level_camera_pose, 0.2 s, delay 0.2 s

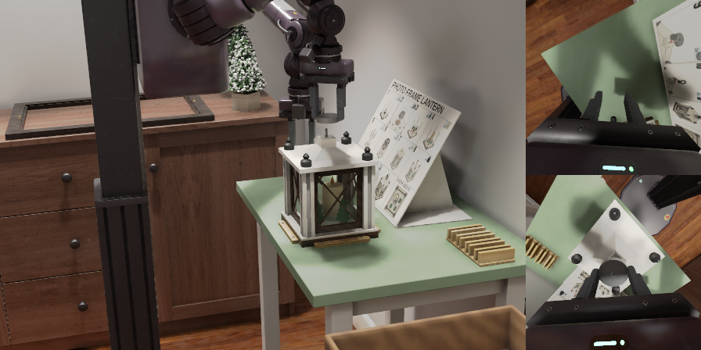R 129 406 1664, 1 100 -1, -88 2 47, 49. L 83 549 1936, 0 100 0, 97 0 -26, 38. Base. Camera 682, -1 31 95, 100 4 0
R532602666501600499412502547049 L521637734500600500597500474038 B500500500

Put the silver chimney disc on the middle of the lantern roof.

R532604666500600500412500547039
